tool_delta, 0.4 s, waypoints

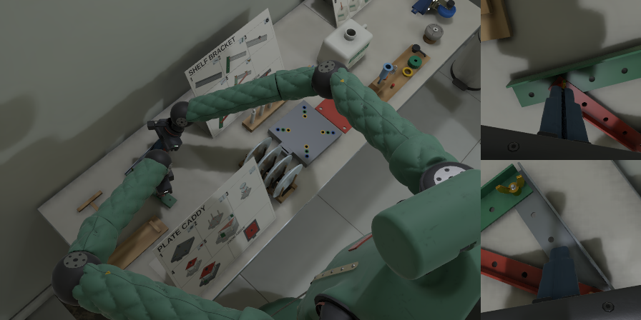R -149 1630 833, -47 85 -26, -48 0 88, 0. L -119 1613 677, 0 100 0, -42 0 91, 2. Base. Camera 1649, 9 89 44, 100 -10 0

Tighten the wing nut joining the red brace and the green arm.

R497500503500500500500 L500500501500500601498
